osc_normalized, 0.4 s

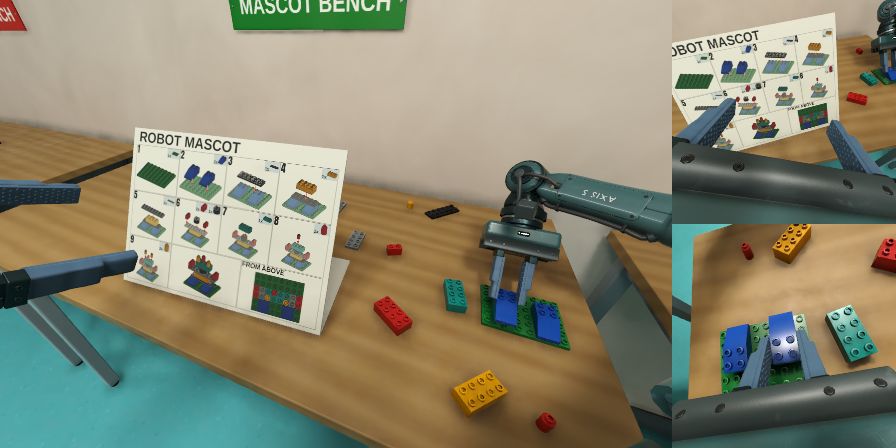R 337 -409 39, -52 43 -73, 64 77 0, 30. L 404 139 255, 61 -67 -42, -79 -54 -28, 110. Base. Camera 114 -27 414, 79 -25 -57, -30 -95 0

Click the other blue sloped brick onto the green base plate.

[0.003, 0.002, -0.011, -0.017, -0.009, 0.000, 1.00, 0.000, 0.000, 0.000, 0.000, 0.000, 0.000, -1.00, 0.000, 0.000, 0.000]
